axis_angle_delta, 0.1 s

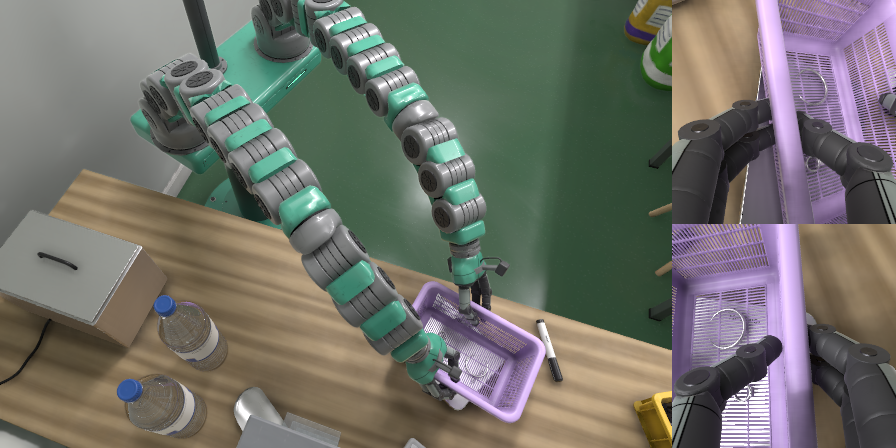R 957 -384 879, 61 13 -78, 4 -99 -14, 1, tips 0 -10 145, 12 8 146, -12 8 146. L 936 -232 879, 59 -41 -69, -14 -90 41, 2, tips 0 11 146, 12 -9 147, -12 -8 147. Camera 862 -660 1816, -28 40 -87, 81 58 1

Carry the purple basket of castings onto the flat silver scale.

right position: 0.0 0.0 0.0; gripper: 0.5; thumb: 0.0 -0.1 0.0; index: 0.0 0.2 0.0; middle: 0.0 0.2 0.0
left position: 0.0 0.0 0.0; gripper: 0.7; thumb: 0.0 0.1 0.0; index: 0.0 -0.3 0.0; middle: 0.0 -0.3 0.0
